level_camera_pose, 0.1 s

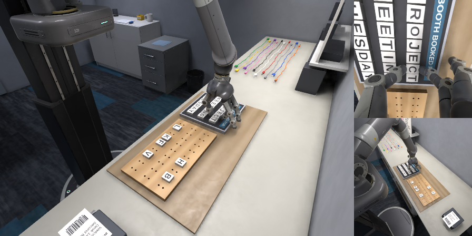R 175 543 740, 0 100 0, 81 0 -58, 29, tips 0 -28 176, 30 95 176, 0 24 178, -30 98 175. Camera 1373, -1 60 80, 100 2 0
R544636435500600500581500442029t500500500i500500500m500500500r500500500

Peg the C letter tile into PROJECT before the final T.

R544636435500600500581500442014t500507498m500491497
